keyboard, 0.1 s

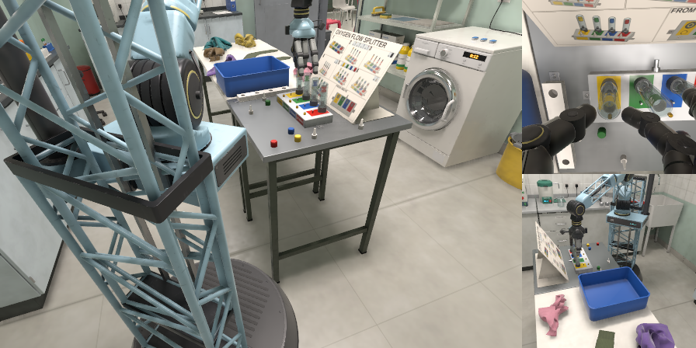R 148 326 1208, 0 100 0, 24 0 -97, 30, tips 0 -28 175, 30 96 175, 0 26 178, -30 97 175. Base. Camera 1290, -3 60 80, 100 5 0

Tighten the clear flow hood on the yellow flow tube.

> q10 z7 index 0 6 -4 ring 0 5 -4
